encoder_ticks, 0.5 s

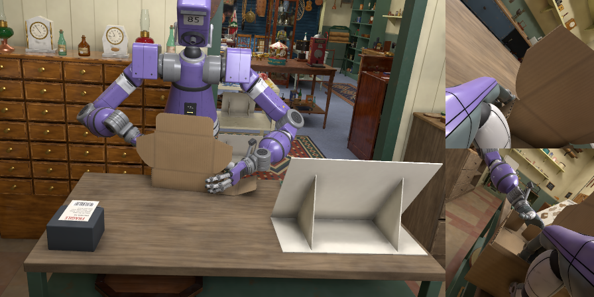R joints 30 46 -19 122 83 -65 -46, 373 -104 50, 8 28 -96, 19 94 29, 15, tips 15 34 123, 23 64 125, 6 65 125, -11 43 59. L joints 35 53 -42 104 141 -20 -4, 445 83 63, -7 -99 -10, -98 5 19, 96, tips 16 26 115, 20 -104 125, 4 -113 125, -14 -118 117. Torso joints 446. Base. Camera 1776 22 630, -94 7 -33, 5 100 7
2394,2567,1837,3438,2993,1313,1524,15,15,34,123,23,64,125,6,65,125,-11,43,59,2444,2649,1573,3227,3654,1820,2007,96,16,26,115,20,-104,125,4,-113,125,-14,-118,117,446,0,0,2048

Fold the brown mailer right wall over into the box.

2446,2558,1802,3450,2951,1273,1599,21,16,31,123,24,68,125,7,68,125,-10,42,59,2441,2647,1577,3231,3654,1820,2005,96,15,26,115,20,-102,125,4,-113,125,-14,-118,118,446,0,0,2048
